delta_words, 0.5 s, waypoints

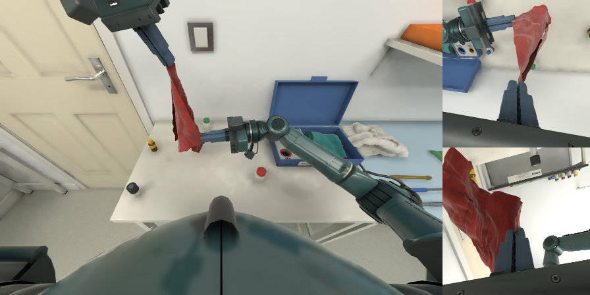R -49 312 321, -99 12 -5, 5 -1 -100, 2. L -115 107 350, 30 90 32, -91 18 37, 2. Base. Head 0 48. Camera 493, 0 74 67, 100 0 0

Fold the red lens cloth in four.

R right 20 up 12 near 8 tipaway 1 tipright 13 close 2 L left 17 down 9 near 11 tipnear 5 ccw 17 tipright 1 close 2 B500500500 E499500
